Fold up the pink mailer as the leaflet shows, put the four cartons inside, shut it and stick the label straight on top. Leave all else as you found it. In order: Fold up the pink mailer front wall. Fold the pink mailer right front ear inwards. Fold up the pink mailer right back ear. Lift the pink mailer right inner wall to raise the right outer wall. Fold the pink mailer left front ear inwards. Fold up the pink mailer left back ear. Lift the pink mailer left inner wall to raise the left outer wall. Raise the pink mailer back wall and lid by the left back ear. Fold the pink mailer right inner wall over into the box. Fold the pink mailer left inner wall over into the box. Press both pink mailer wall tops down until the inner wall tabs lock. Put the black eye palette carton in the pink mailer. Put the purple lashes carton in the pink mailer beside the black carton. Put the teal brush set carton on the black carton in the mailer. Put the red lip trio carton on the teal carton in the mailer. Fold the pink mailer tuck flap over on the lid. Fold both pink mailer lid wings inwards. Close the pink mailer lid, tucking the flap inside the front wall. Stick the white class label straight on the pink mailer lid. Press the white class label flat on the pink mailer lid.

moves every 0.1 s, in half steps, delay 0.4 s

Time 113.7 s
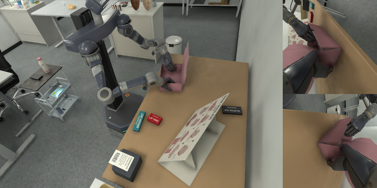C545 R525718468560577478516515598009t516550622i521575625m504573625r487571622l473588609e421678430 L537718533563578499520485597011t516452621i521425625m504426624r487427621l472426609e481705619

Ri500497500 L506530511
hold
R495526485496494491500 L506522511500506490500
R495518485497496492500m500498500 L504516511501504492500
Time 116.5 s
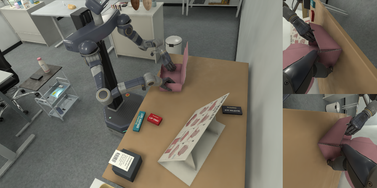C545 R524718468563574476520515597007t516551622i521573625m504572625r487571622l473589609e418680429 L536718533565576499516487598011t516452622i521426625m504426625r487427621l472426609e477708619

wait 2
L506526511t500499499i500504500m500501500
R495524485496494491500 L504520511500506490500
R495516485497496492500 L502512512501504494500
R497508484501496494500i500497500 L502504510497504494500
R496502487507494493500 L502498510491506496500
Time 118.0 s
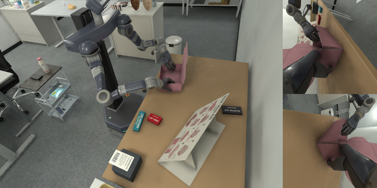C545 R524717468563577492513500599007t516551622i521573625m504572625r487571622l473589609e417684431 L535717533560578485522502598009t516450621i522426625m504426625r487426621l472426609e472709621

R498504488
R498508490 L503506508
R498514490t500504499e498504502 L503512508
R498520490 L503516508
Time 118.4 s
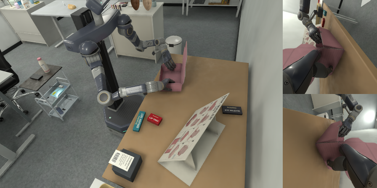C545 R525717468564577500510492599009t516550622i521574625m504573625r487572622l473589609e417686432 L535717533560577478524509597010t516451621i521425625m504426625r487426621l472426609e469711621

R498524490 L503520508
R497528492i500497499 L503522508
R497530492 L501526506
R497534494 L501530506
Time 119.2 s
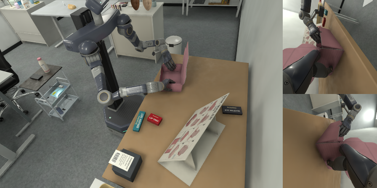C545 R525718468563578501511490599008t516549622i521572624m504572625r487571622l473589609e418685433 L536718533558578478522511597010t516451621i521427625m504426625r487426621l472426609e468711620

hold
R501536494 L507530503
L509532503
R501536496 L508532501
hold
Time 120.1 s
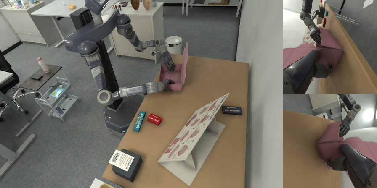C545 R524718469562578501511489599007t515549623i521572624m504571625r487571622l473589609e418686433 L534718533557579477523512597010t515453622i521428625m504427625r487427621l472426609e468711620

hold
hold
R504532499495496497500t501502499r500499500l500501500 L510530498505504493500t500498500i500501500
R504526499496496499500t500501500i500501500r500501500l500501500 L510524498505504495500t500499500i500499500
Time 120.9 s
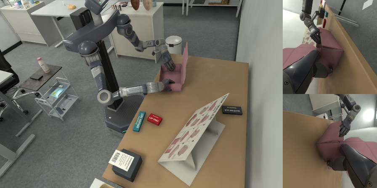C545 R524718469561579502510490599008t514548623i521571624m504571625r487571622l472589609e419686433 L534719532555580476524512596011t515454623i521429625m504427625r487427621l472426609e469711620

R505500503498500502500t501473501i500513501m500509501r500508500l500507497 L506496497503500504500t500524501i500489500l500495500
R501494504499500504500t501477501i500513501m500504501r500503500l500506498 L502492498503500504500t500521502i500490500m500498500r500498500l500499500
R499490506499500506500i500504500m500499500r500498500l500501499 L498488498503500504500i500494500m500503500r500503501l500504500
R499490506i500496500m500495500r500495500l500498501 L497486496501500504500m500505501r500506501l500504500
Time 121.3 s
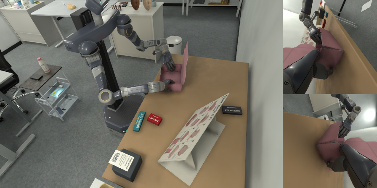C545 R524719469558582503509490599016t514544623i521576624m504575625r487575622l473590609e420684433 L535719532553582477524511596019t515457622i521424625m504423625r487422621l473421609e472710620

R499490506501500504500i500493500l500497501 L497488494501498504500i500502500m500506500r500505500l500503500
R499488506501500506500t500499500i500493500m500496499l500497501 L497490492501498504500t500501500i500506500m500505500
R499488506i500494500m500497499l500496501 L499488492501500504500i500508501m500504500
R499490508501500504500i500495500l500495501e509484496 L499488494501500504500i500508501
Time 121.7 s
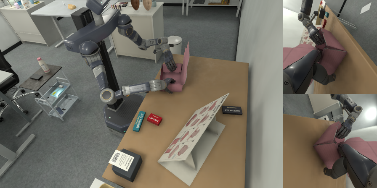C545 R525717470554584503510490599049t515520624i521587625m504581625r487578622l473595607e423682432 L536717531549584478524511596049t515480624i521413625m504419625r487420622l473420610e476708621

R499494506i500495500m500500501l499497501e508486497 L497494496501500504500i500506500m500503500
Rm500499501l499497500e504498501 Li500506500m500500499
Rl500493500 L498500500i500505499m500500499
Ri500497500l500494500
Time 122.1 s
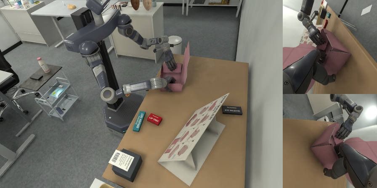C545 R525715471552586504510490599045t515519624i521580625m504577625r487575622l473590609e424680432 L536714529547586479523511597045t515481624i521419626m504424626r487424621l473422609e480706620

Rl500493500 Li500504499m500500501
hold
L498502502
L499502504
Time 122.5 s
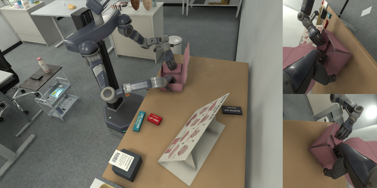C545 R526714472551586504510490599043t515519624i521578625m504576626r487575622l472583609e425679432 L535714529545587479523511597042t515481624i521423625m504425625r487424621l473422609e482705620

hold
R498498500 Li499502500
Ri499498500
hold
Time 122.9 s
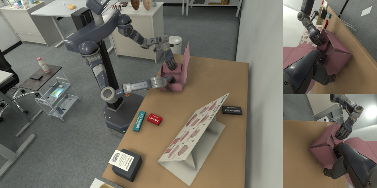C545 R525714472551586504510490599043t515519624i521577626m504576626r487575622l472578609e425679432 L535714529545587479523511597041t515481624i521424625m504425626r487424621l473422609e481705620

R498500500t500504500i500499500m500494500r500495500l501494500 L498502500t500495500i501500500m500506499r500505500l500504500
R500502498 L500504500502500498500i501499500
R500504498498500500500t500504500m500494500r500495500l500495500 L500504502m500505500r500505500l500504500
R500506498t500504500m500500499r500495500l500495500 L498504502t500496500m500499500r500504500l500504500
R500506498498500498500t500504500r500495500l500495500 L498506502502500500500t500496500m500499500r500504500l500504500
R500506498t500504500r500495500l500495500 L500506500t500496500r500504500l500504500
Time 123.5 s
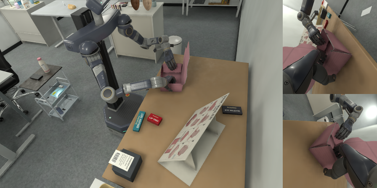C545 R525714472551586504510490599041t515519624i521577626m504574626r487574622l472576609e425679432 L535714529545587479523511597040t515480624i521424625m504426626r487425621l473423610e481705620

R500504498498500500500t500504500r500499500l500495500 L500504500502500500500t500496500r500504500l500505500
R499504496t500504500l500495500 L500504502502500498500t500496500r500499500l500505500
R499506496498500500500t500504500l500495500 L500506502t500496500r500499500l500505500
R500506498498500500500t499504500l500495500 L500506502502498500500t500496500l500506500
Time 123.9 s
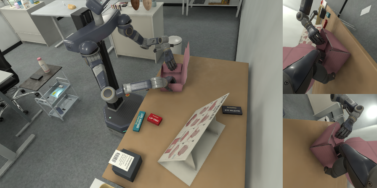C545 R526715471551586503510491599035t515525624i521576626m504572625r487568622l472569609e425679432 L536715530546586480523509597034t515475624i521423625m504428625r487431621l473428610e481705620

R500504498496500501500t499504500r500499500l501500500 L500504502504498499500t500496500l500506500
R499504496t500504500i500501500l501501500 L498502502t500496500l500506500
R497504494498500500500t500504500 L498504502502500500500t500496500l500501499
R497504494498500500500t500504500 L499504504502500500500t500496500
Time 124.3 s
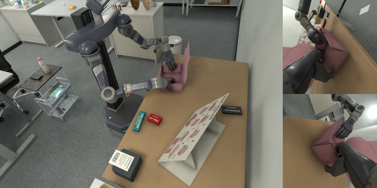C545 R526716471551586502510492599030t516529624i521576626m504572625r487568622l472563609e425679432 L536716530547586481523508597029t515470624i521423625m504427625r487432621l473434610e480705620

R497504496496500501500t500504500 L501504506504500499500t500496500
R497506494t500504500 L501504506t500496500e505492507
R499506494498502500500t500504500 L499504504502500500500t500496500l501500500e503494506
R499506494498502500500t500504500 L499504504502500500500t500496500
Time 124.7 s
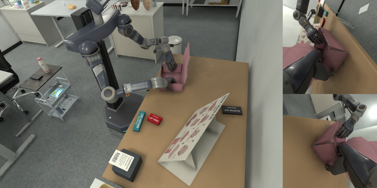C545 R526717470551586500509494599025t515534624i521577626m504572625r487568622l472564610e426679432 L536717530548586483523506597024t515465624i521423625m504428625r487432621l472439610e481705620

R497506492496502503500t500504500 L501504506502500500500t500495498i500504500m500503500l501493500
Rt500506497i500495499m500498499r501501499l501507500 L501502506504498499500t502483493i499511499m500506499r501502500l501494500
R499504492498500500500t502516492i500489498m500495499 L499502504t504473486i499516497m500509497r501504499
Rt503526486i499483496m501491498r501495498l501503499 L498500500t504475486i499515497m500509497r501505499
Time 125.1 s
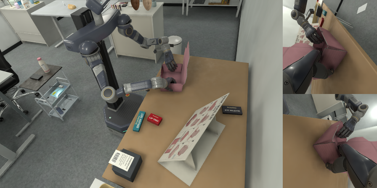C545 R526717470551586499509496600021t515539625i521577626m504573625r487569622l472565610e426678432 L536718531548586485523504597020t515460625i521423625m504428625r487432621l471437609e481704621

Rt504525487i499485497m501490498r500496499l500498499 Lt503477487i500513496m500510497r500506498l500502500
Rt503521489l500498500 Lt503478488
Rr500497500l500499500 Lr500505499
R496498503496500499500t503522488i500488497m500492497l500498500 L498498500502500500500t503477487m501508497l500502500
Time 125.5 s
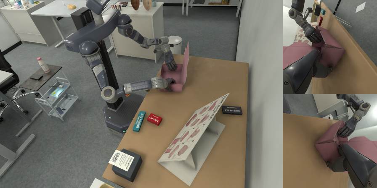C545 R526719468550586497509498600010t515546622i521572625m504571624r487570622l472570610e426678432 L537719532549586487523502597004t516451621i521431625m504431625r488432622l472430609e481704621

R496500499491500498500 L498500502507500495500i499511497
R497500494487500496500i500487497r500496499 L497502507511500492500l501500500
R497502492485500497500 L498502509513500492500
R497502492487502498500 L499502508511500494500
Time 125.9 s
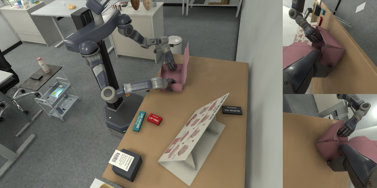C545 R526719468550586496509499600004t516550621i520568624m504568625r487568621l473568609e425678432 L536718532549586487523502597003t516451622i521432624m504433625r487433621l472432609e481704621

R496502491494502499500t503520489i500485496m500490497r501495499l500501500 Lt503479488i500515496m500510497r501506498l500501500
R498504490
hold
hold
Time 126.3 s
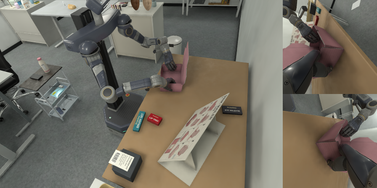C545 R525718468552585489508507599004t516551621i521570625m504569625r487567622l472567609e425677431 L536718533553585493524493597003t516449621i520430625m504431625r487433622l473433609e483703622

R496508491499502496500 L499508508499498496500t502480489l500499500
R496510491501502492500 L499512506497498494500
R496514491502502489500t502519490r500495498l500499500 L499514506495498493500
R494516491502500489500e480518500 L497518507495500493500
R494520491502500489500 L497520507496500491500t504477486i500514496r500504499l500501500
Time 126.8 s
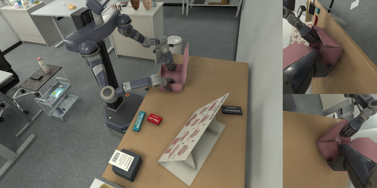C545 R525718468552584489508508599004t516551621i521570625m504569625r488567622l472568609e425676431 L536718533553584493524492597003t516449621i520430625m504431625r488433621l473434609e484702621

R494524491502500489500t503524486m501491497r500496499 L497524509496502489500
R494528491502498487500 L497528509496504489500
R494532491501498484500 L498532509496504487500
R492536491501496482500 L498536509493506485500
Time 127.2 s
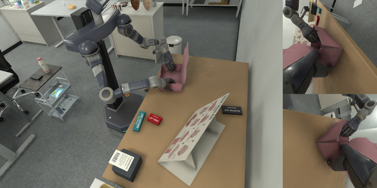C545 R525718468557582491510504599004t516550622i521569625m504568625r487567622l472567609e422679431 L536718533556582489523497597003t515450621i520431624m504432625r488433621l473433609e479705622

R492540491501494482500 L498540509495508483500
L499542508497508482500
hold
hold
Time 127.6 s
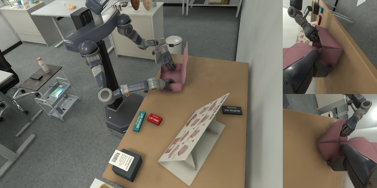C545 R525718469559580493512499599003t516550622i522568625m505568625r487568622l472568609e420681431 L536718532558581487521501598003t515450621i521432624m504432625r487432622l472432609e475707621

Rt504523487i499488496m500492497l501498500 L501540508t504477488i500511497m500508497
R496540491t503520490i499490497m500493498 Lt504481490i500509498m500507498
R496538491t503517492i499492498m500494498 L501538508t503483492i500507499m500506498r500504499
R496536491t502516492i499493498m500495498r501496499 Lt503485493i500506499
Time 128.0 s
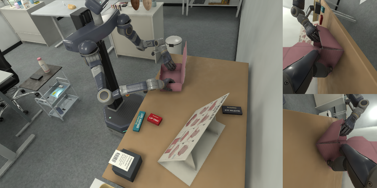C545 R525718469561579494513497599003t515549622i522568625m505568625r487568622l472568609e419682431 L535718532559579485520503598003t514451622i521432624m504432625r487432622l472432610e472709621

Rt502514493i499494498 L501536508t503486494m501505498r500503499
R496534491t502514494i500494499r500497499 L503534508t503487494i500505498
R498532490t502513494 Lt502488495i500505499
Rt502512495i500495499m500496499 L503532508i500504499
Rt501512495l500499500 Lm500504498
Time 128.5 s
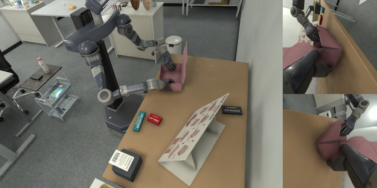C545 R525718469561579495513497599004t515549622i521568624m505568625r488568622l473568609e419682431 L535718532559580485520503598004t515451622i521432625m504432625r487432622l472432610e473709621

Lt502489495l500501500
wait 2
Rt501509496i499497499m499497499 Lt502491496i499502499m500504499
Rt500507497r500498499 L503532506t501493497m500503499r501502499
R499532492t500506498i499498500 Lt501494498i500501500
Rt500505498m500498499 L503534504t501495498
Ri500499500r500499500 Li500501500m500502499r500501500
R497532494t500505498 Lt501496498
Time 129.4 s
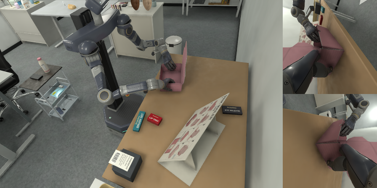C545 R525718469561579494512498599005t516548622i521568625m504568625r487568622l473568609e419683431 L535718532559579485520504598005t515452622i521432624m504432625r487432622l473432610e472709621

L503534504i500499500
R497532494t499505498 Lt501496499
hold
R495532497t499504499 L500534502
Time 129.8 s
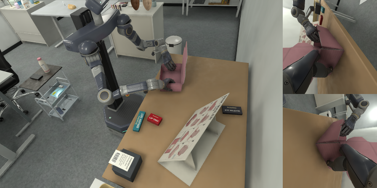C545 R525718469561579495512498599006t516547623i521568625m504568625r487568622l473568609e419683432 L535718532559579485520504598006t515453623i521432625m504432625r488432621l473432610e472709621

hold
hold
Rt499505498 Lr500501500
R495532495t500504499m500499500 Lt500497499m500501500
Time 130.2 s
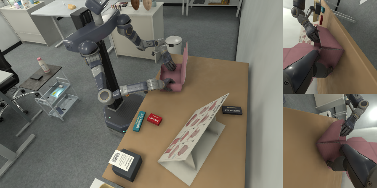C545 R525718469561579495512497599006t517547623i521568625m504568625r487568622l473568609e419683432 L536718532559579484520504598007t516454623i521431625m504432625r488432622l473432610e472709621

Rt500501500i500499500 L500532502t500499500
Rt500499500i500501500m500501500r500501500l500501500 L502532502t500501500i500499500m500499500r500499500l500499500
Rt500498500i500503500m500503500r500503500l500503500 Lt500502500i500497500m500497500r500497500l500497500
R495532495t500497500i500504500m500504500r500504500l500504500 L501532504t500503500i500496500m500496500r500496500l500496500
R497530494t500494500i500505500m500505500r500505500l500505500 Lt500505500i500495500m500495500r500495500l500495500
